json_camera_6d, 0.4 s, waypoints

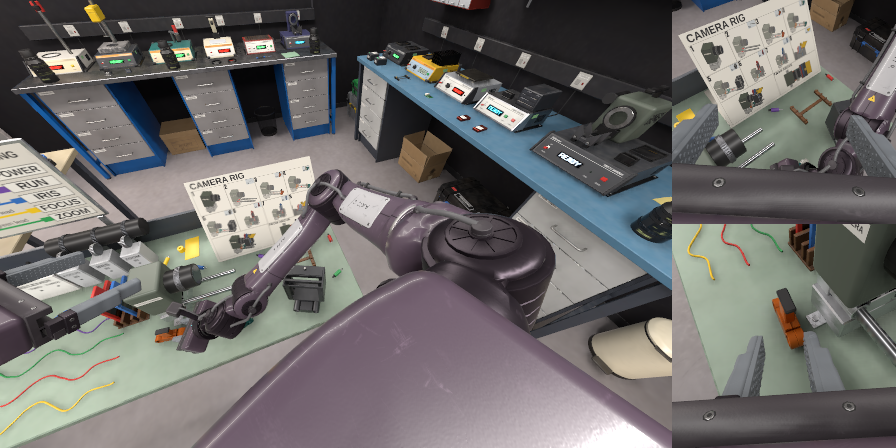R -409 283 597, -80 34 49, 5 -78 63, 33. L -357 75 339, 29 -29 91, 93 31 -20, 110. Base. Camera 745, 0 -63 -78
{"right": {"position": [-0.409, 0.283, 0.597], "rotation": [-0.594, -0.528, -0.607, 0.049, -0.777, 0.628], "gripper": 0.033}, "left": {"position": [-0.357, 0.075, 0.339], "rotation": [0.221, -0.906, -0.361, 0.931, 0.305, -0.198], "gripper": 0.110}, "base": [0.000, 0.000, 0.000]}

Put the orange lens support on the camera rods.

{"right": {"position": [-0.417, 0.272, 0.620], "rotation": [-0.572, -0.422, -0.703, -0.202, -0.758, 0.620], "gripper": 0.033}, "left": {"position": [-0.357, 0.075, 0.339], "rotation": [0.222, -0.906, -0.361, 0.931, 0.306, -0.197], "gripper": 0.110}, "base": [0.000, 0.000, 0.000]}
